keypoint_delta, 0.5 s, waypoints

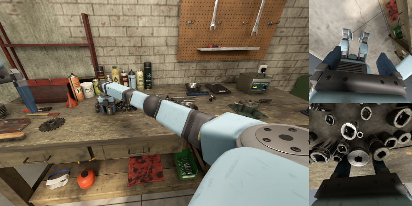R -309 461 733, 0 100 0, 99 0 12, 58. L -263 116 163, 0 100 0, 63 0 78, 94. Camera 499, 0 49 87, 100 0 0

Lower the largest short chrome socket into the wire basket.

R500500500514500502486500498 L500500500
